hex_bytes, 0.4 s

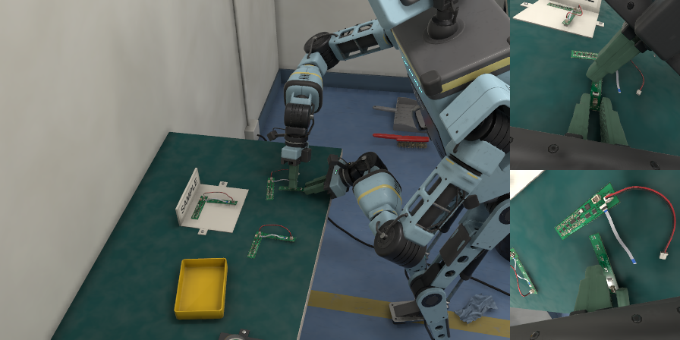R 8 1259 1365, -12 91 -39, 36 40 84, 0. L 55 1274 1358, -84 50 22, 25 0 97, 15. Base. Camera 1289, -6 66 75, 100 8 0

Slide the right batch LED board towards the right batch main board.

7D085B85D7E37F47E7FFF800800800800800800FFF800800800
